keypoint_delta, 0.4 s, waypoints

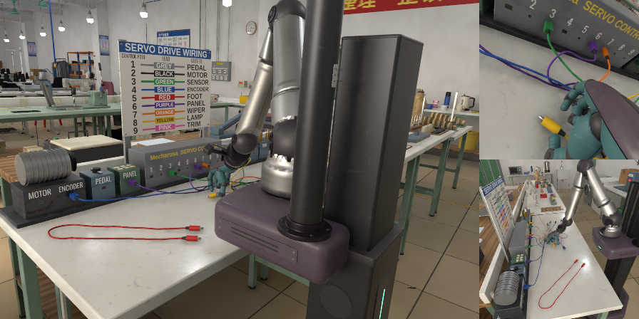R -67 394 1055, -12 99 -6, -46 0 89, 23, tips 16 20 108, 17 73 109, 6 44 74, -10 41 66, -21 39 59. Base. Camera 403, 1 25 97, 100 -4 0

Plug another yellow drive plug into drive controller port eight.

R503501490490500507506500502t501503498i500495499m500500500r500500500l499500500 B500500500
